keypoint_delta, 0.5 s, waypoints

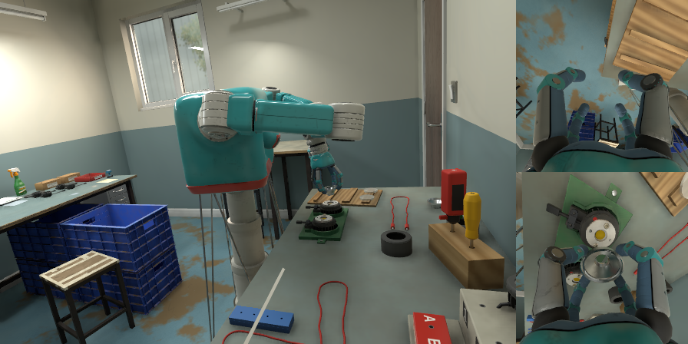R 207 337 1073, 15 98 -13, 77 -19 -61, 56, tips 0 -34 123, 34 0 123, 0 35 123, -35 0 123. L 246 301 1450, -1 100 0, 56 1 -83, 64, tips 0 39 123, 39 0 123, 0 -38 123, -39 0 123. Base. Camera 453, -3 23 97, 99 13 0

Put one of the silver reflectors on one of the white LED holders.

R502520522511497487488502505t500506499i490500498m500490498r510500498 L500500500503500496497500504t500499500i500500500m500500500r499500500 B500500500
